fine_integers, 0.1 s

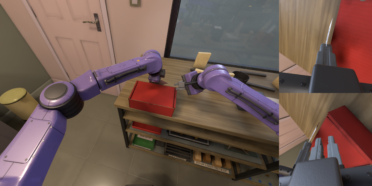R 582 -201 924, 60 33 -73, -64 -35 -68, 13. L 653 -105 911, 48 -27 -83, -81 22 -54, 0. Base. Head 0 46. Camera 130 0 1339, 70 0 -72, 0 -100 0
58211,-20131,92354,-21090,12465,-4891,1300,65262,-10487,91127,-16586,22517,-7672,0,0,0,0,9,8024

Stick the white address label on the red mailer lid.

58222,-20119,92347,-21094,12467,-4892,1300,65313,-10505,91200,-16586,22519,-7674,0,1,0,1,25,8024
